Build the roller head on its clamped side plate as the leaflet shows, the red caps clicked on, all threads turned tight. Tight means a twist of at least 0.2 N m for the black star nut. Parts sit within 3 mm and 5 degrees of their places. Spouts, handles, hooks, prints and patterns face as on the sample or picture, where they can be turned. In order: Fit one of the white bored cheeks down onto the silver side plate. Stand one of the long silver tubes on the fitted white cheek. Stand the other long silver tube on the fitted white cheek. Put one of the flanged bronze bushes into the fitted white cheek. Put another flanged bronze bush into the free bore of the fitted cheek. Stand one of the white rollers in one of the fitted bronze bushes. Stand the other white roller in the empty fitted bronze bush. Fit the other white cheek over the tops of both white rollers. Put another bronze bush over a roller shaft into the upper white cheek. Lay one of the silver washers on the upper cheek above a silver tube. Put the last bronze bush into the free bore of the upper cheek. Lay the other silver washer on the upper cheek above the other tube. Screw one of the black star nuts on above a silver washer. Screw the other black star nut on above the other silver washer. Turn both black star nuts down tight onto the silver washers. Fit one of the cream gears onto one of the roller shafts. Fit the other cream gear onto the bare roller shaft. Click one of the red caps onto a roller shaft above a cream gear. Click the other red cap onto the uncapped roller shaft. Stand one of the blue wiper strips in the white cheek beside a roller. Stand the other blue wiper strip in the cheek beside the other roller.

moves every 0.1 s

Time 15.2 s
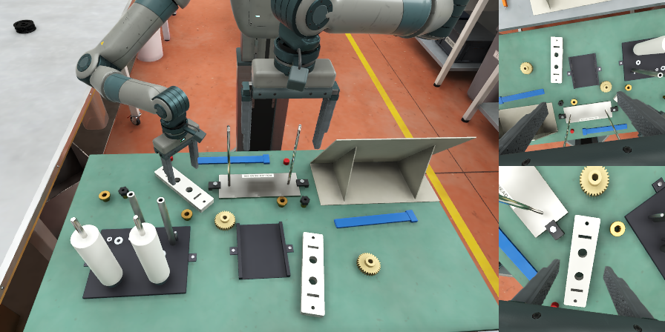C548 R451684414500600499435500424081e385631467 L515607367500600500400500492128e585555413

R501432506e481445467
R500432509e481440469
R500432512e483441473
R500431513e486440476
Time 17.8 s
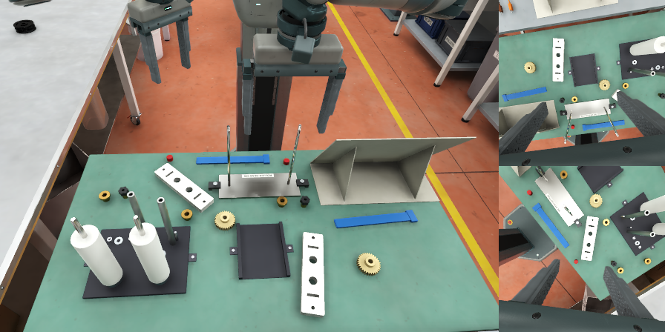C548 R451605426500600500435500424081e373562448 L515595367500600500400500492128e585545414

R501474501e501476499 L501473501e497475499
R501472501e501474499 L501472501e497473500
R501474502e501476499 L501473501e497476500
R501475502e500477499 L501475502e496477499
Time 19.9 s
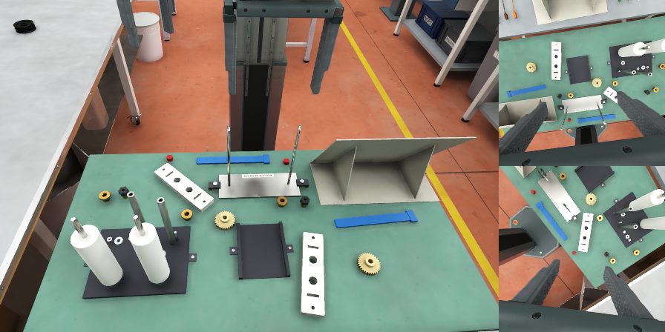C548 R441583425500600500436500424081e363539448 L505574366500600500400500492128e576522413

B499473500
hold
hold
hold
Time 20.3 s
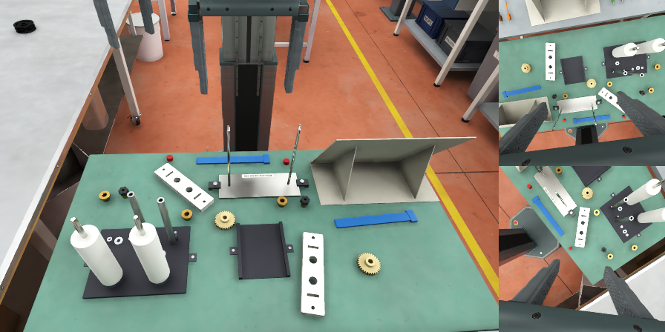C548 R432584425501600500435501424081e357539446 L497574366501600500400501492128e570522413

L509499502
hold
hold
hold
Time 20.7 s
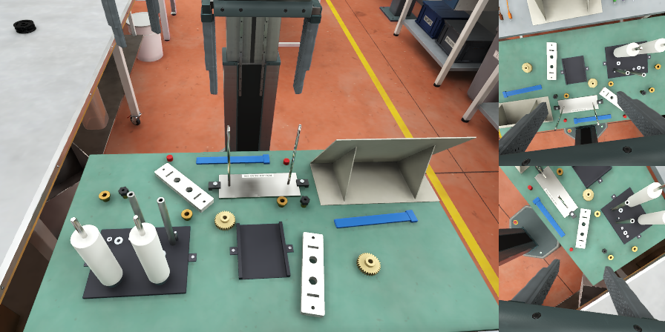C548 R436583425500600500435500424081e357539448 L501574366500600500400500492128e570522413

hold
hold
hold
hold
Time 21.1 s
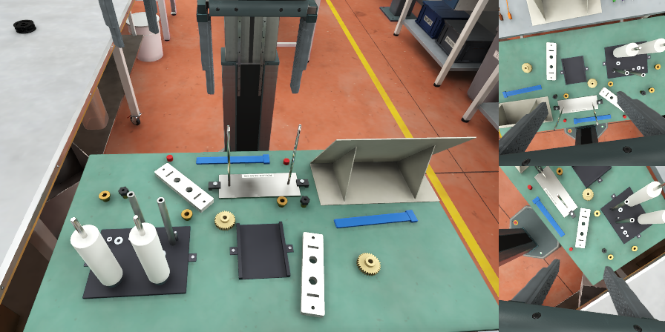C548 R435583425500600500435500424081e357539447 L500574366500600500400500492128e570522413

hold
hold
L499499502
Re500491500
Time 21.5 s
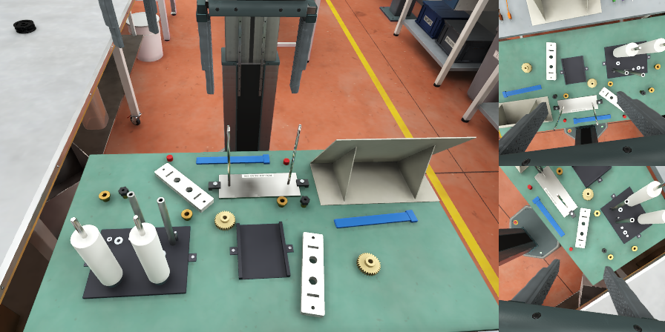C548 R435584425500600500435500424081e357539448 L499574366500600500400500492128e569522413

Re499483501
R504498501e497477504 Le498500500
Re496471506
Re496470507
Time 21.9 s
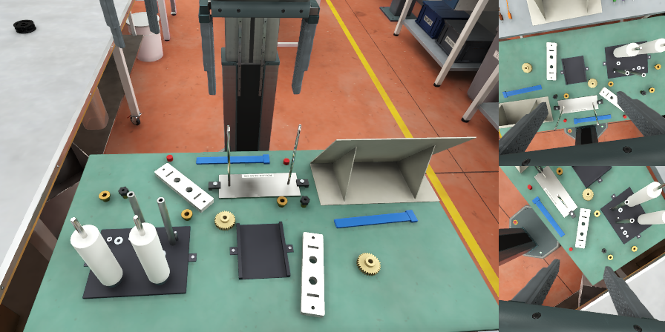C548 R436583425500600500436500424081e356533448 L500574366500600500400500492128e570522413

Re496475507
Re497478506
Re499477505
Re500478504
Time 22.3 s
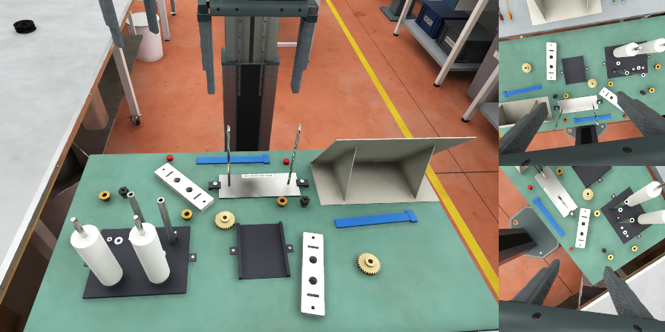C548 R435583425500600500435500424081e355525451 L500574366500600500400500492128e570522413

Re499478505
Re500481504
hold
hold
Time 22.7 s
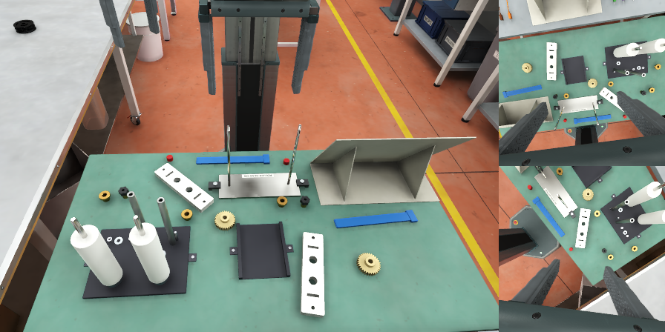C548 R435583425500600500435500424081e355518452 L500574366500600500400500492128e570522413

hold
hold
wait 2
R502504501
R503511501
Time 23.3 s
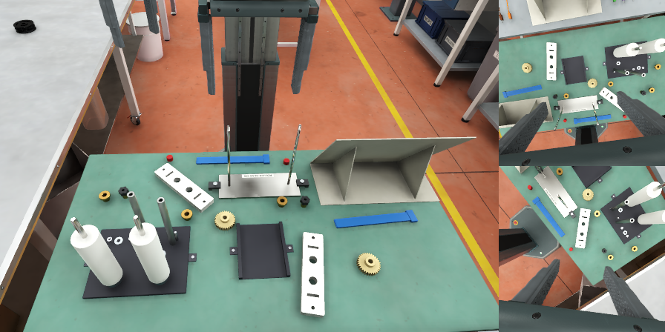C548 R435584425500600500435500424081e355518452 L500574366500600500400500492128e570522413

R504525500
R505537499e505514491
R507552498e506520488
R509561497
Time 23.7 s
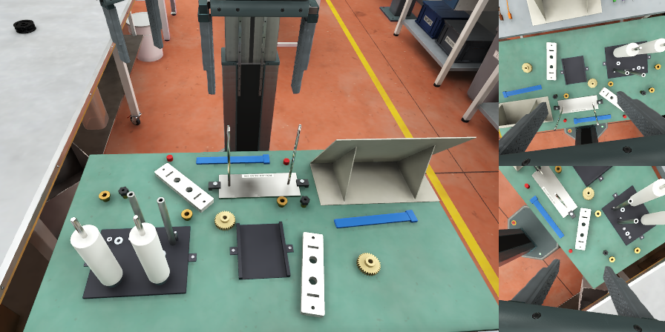C548 R436594424500600501435500424081e356522450 L500574366500600500400500492128e570522413

R510568497
R510570497
R509571497e513535483 Le498501500
R509572497e515534483
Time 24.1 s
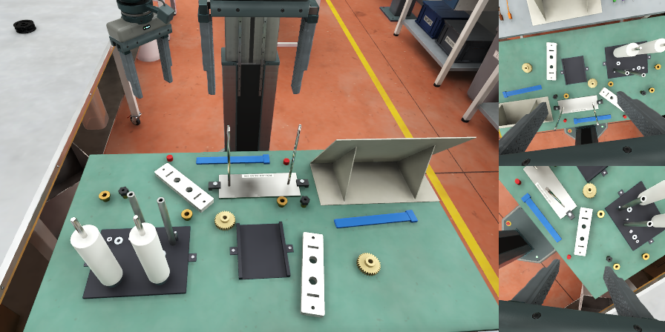C548 R439614423500600501435501424081e359533444 L500574366500600500400500492128e570522413

R509571497499500500500
R510572496
R510571496
R509571496e520539486
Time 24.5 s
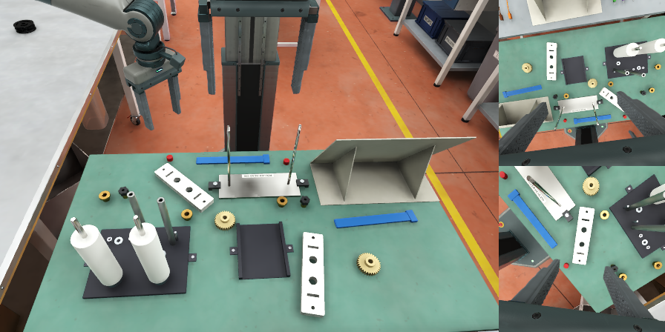C548 R442641421500600501435500424081e365545438 L500574366500600500400500492128e570522413

R508571497
R507572498
R506572499
R504571499e521541495
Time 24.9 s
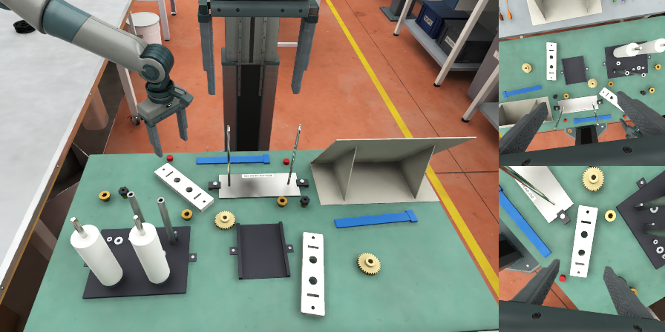C548 R444665419500600501435501424081e371559435 L500574366500600500400500492128e570522413

R502568500e521538496
R502563500
R501554501
R501543501
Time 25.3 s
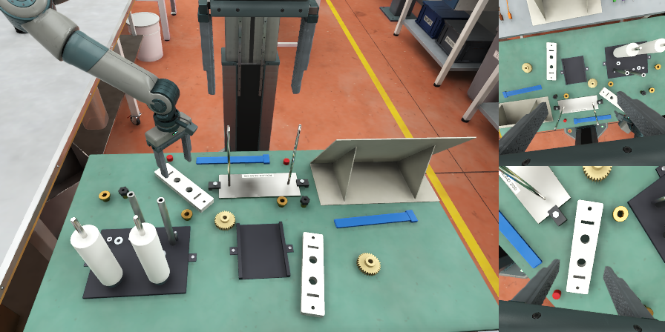C548 R445687419500600501435500424081e377571434 L500574366500600500400500492128e570522413

R501530501
R500520501
R501510501
hold
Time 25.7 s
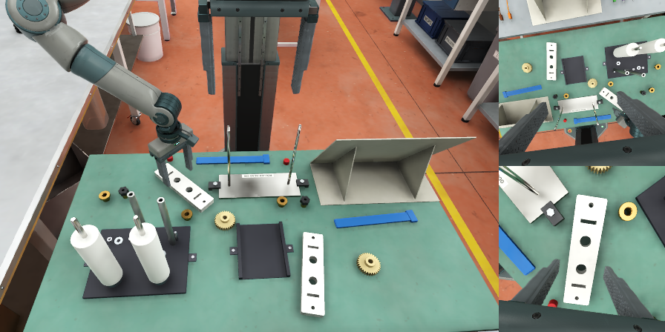C548 R445696419500600500435500424081e380576434 L500574366500600500400500492128e570522413

hold
hold
R501502501
R500506501
R501513501
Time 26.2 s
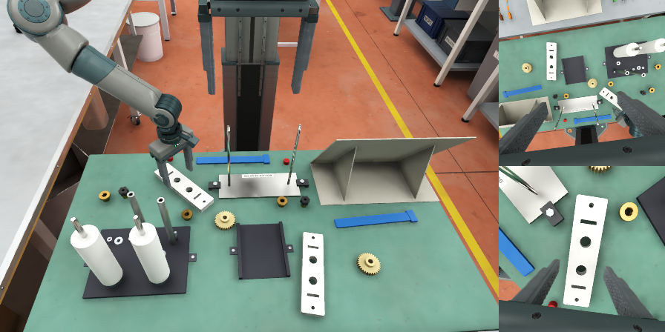C548 R445697419500600500435500424081e380577434 L500574366500600500400500492128e570522413

R500519501e511510497
R501521501e512511497
R500520500
R501515501
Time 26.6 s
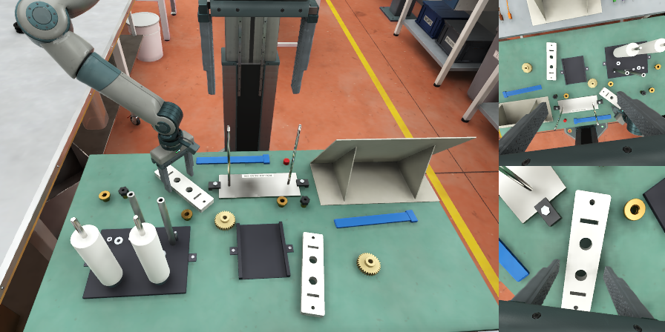C548 R445704419500600500435500424081e383580434 L500574366500600500400500492128e570522413

R501510501
R500505501
hold
hold
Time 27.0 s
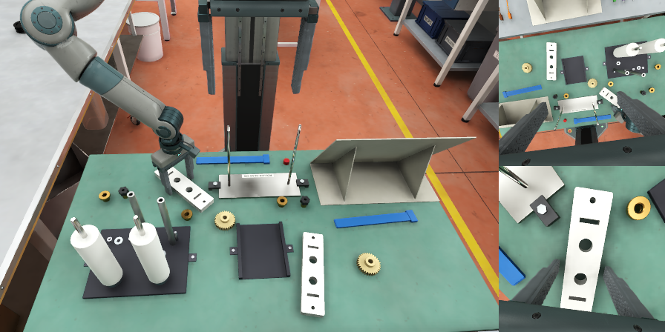C548 R445707419500600500435500424081e384582434 L500574366500600500400500492128e570522413

R501499501
R501499501500500501460
R501499502500500501460
R501499501500500500460
R501499501500500500490
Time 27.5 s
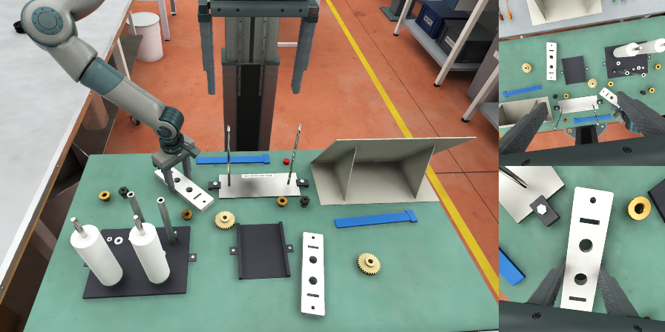C548 R445707419500600500435500424057e384582434 L500574366500600500400500492128e570522413

R501499501500500500490
R501499501500500500490
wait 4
R501494501
R501487501
R501475501
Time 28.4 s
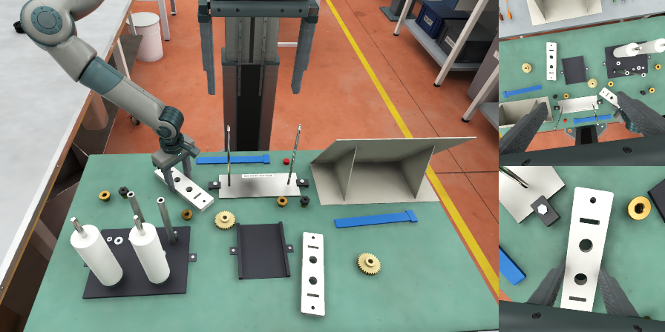C548 R445706419500600501435500424057e384581434 L500574366500600500400500492128e570522413

R501463502499499500500
R501449504499498500500
R501439506500496500500e483465496
R502436513500493500500e483464497
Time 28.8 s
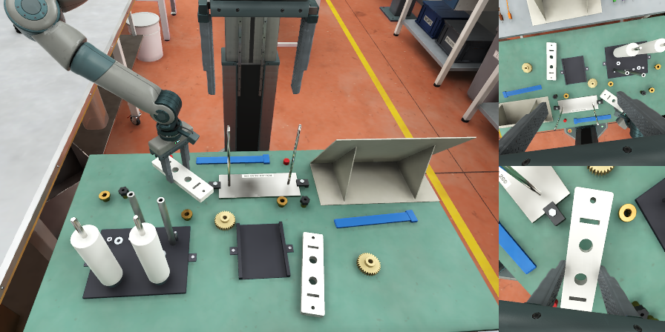C548 R445694419500600499436499423057e378574434 L500574366500600500400500492128e570522413

R502438521501489500500e484465498
R503444532501484500500e485472502
R504449539501480501500e488476501
R509453541500478500500e496479497
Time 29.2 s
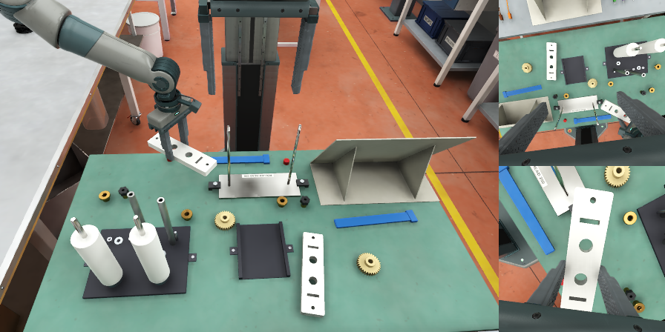C548 R446673428500600500450500414057e373563435 L500574366500600500400500492128e570522413

R517455538500477500500
R530459530500477500500
R542462523501477500500
R554466514501479500500
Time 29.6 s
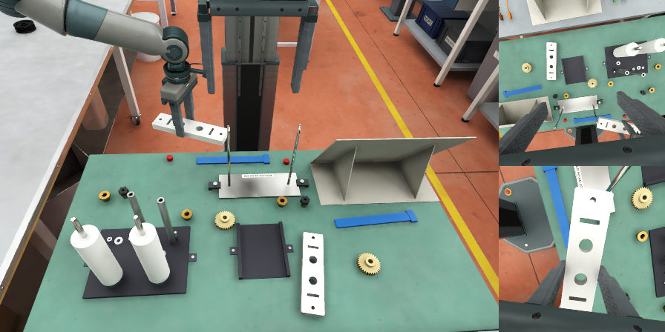C548 R454659438500600500474500403057e377559430 L500574366500600500400500492128e570522413

R561468507500481500500e560491458
R564471502500485500500e567490459
R565471498500488500500e569487463
R565472496500490500500e567486468
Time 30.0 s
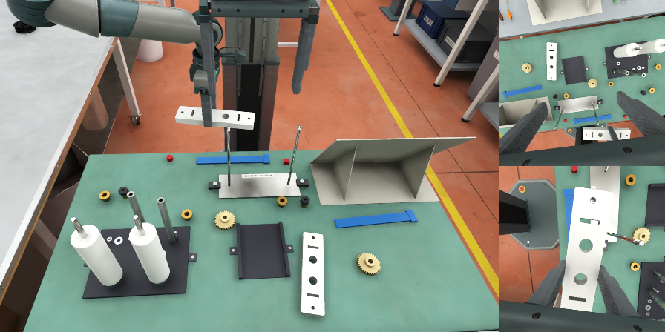C548 R473649439499600500493500400057e397556416 L500574366500600500400500492128e570522413

R565472493500491500500e565485473
R561474494500492499500e561484479
R557475493500493499500
R548479495500494499500
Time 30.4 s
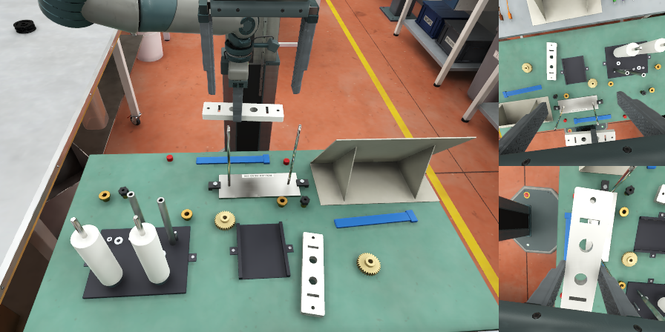C548 R493641435499600500502500400057e418551407 L500574366500600500400500492128e570522413

R539482496500495499500
R527488498500496500500
R518491498
R510495500
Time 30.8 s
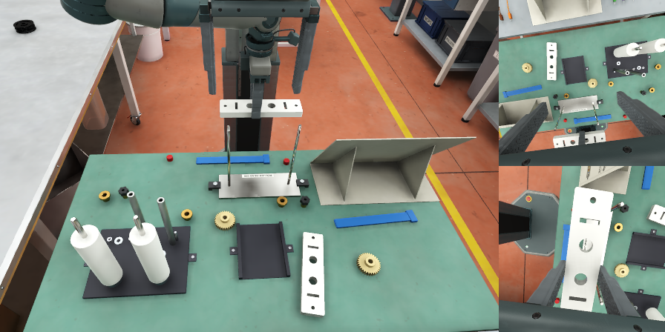C548 R504637434499600500508500400057e429548404 L500574366500600500400500492128e570522413

hold
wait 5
R500499502
hold
hold
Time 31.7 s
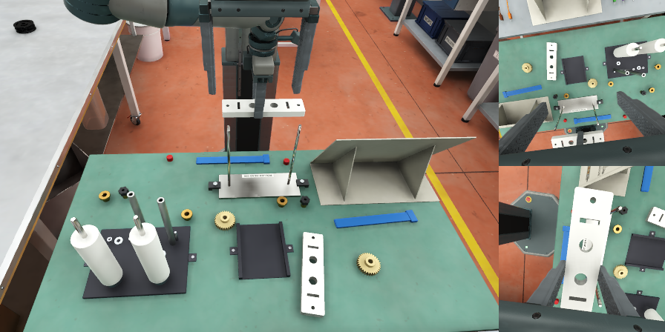C548 R505636434499600500508500400057e430548404 L500574366500600500400500492128e570522413

R500499497
R501499493
R502500484500500499500
R503500477
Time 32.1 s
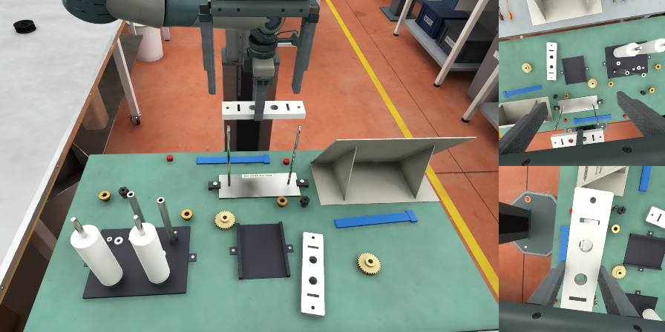C548 R505637430500600500508500400057e429548404 L500574366500600500400500492128e570522413

R503500473
R503500474
R503499480499500499500
R503499487
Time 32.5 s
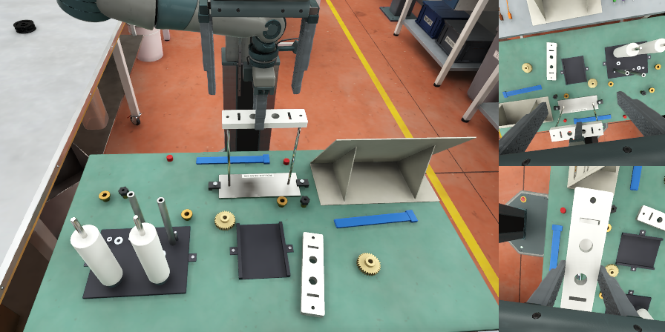C548 R506637422500600500508500400057e427547405 L500574366500600500400500492128e570522413

R502501494
R501504498e501500500
R500508501
R500509501
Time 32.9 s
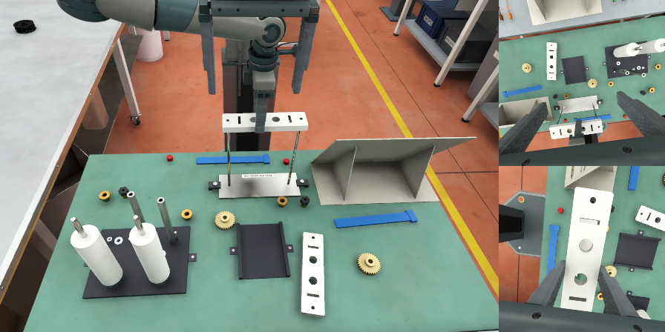C548 R506639421501600500508500400057e426548405 L500574366500600500400500492128e570522413

R500509501
R501507501
hold
hold
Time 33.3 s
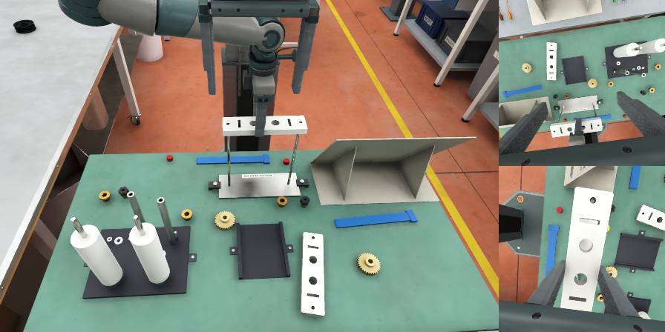C548 R506642421501600500508500400057e427549405 L500574366500600500400500492128e570522413

hold
R500499502
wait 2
R500504501
R500510501
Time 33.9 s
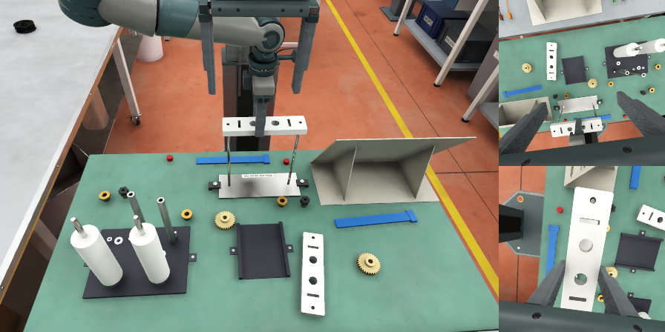C548 R506642421501600500508500400057e427550405 L500574366500600500400500492128e570522413

R500523501
R501535501
R500546501
R500553501
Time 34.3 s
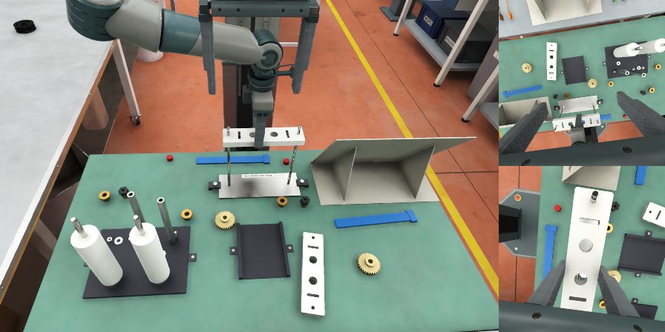C548 R506654421500600500508500400057e428557406 L500574366500600500400500492128e570522413

R500556502e507536509
R500557502e508536510
R500557502e508536511
R500557502e508536512
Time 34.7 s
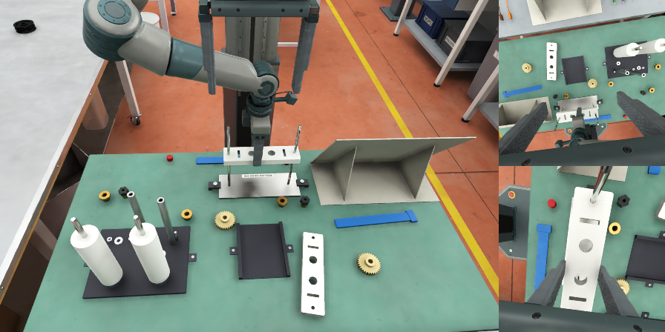C548 R506674421500600500508500400057e430569409 L500574366500600500400500492128e570522413

R500557501
R500556501
R500553501
R500549502
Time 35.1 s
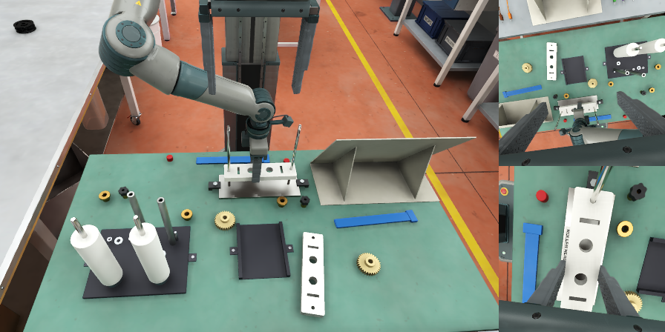C548 R506693421501600500508500400057e433581414 L500574366500600500400500492128e570522413

R500541502
R500532501
R500522501
R500515501
